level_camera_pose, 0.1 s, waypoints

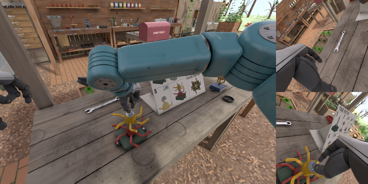R -27 290 312, 0 100 -1, 49 1 87, 2, tips 16 35 123, 16 60 124, 7 44 63. L -310 207 214, 0 100 0, 8 0 -100, 49, tips 15 -2 124, 15 -88 123, 6 -43 74. Base. Head -4 35. Camera 460, 0 57 82, 100 0 0
R493572328500600499549501587002t500500500i500500500m500500500 L422552304500600500508500400049t500500500i500500500m500500500 B500500500 E500500

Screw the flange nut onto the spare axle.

R499566326500600500549500587008t499494501i499503501m500500504 L426557313500600500515500401034t500489487i501512485
